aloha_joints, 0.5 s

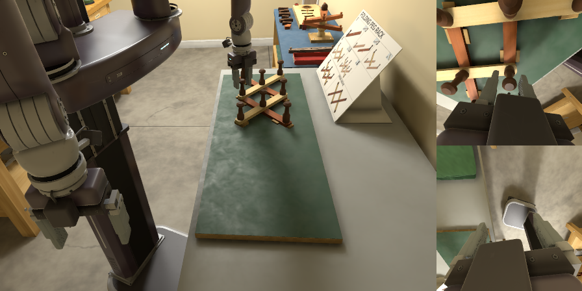R joints 40 22 35 117 0 5 22, 270 -362 228, 0 0 -100, -88 -47 0, 94. L joints 63 41 52 86 -70 0 -30, 196 453 92, 0 0 -100, -61 -79 0, 42. Torso joints 949. Base. Camera 608 -536 633, -38 69 -61, 90 43 -7
[1.097, 0.723, 0.910, 1.510, -1.227, 0.000, -0.532, 0.45, 0.695, 0.377, 0.619, 2.048, 0.000, 0.094, 0.385, 1.00, 0.949, 0.000, 0.000, 0.000]

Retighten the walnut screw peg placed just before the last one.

[0.861, 0.707, 0.560, 1.867, -0.841, 0.007, -0.176, 0.45, 0.694, 0.377, 0.619, 2.048, -0.003, 0.095, 0.388, 1.00, 0.949, 0.000, 0.000, 0.000]
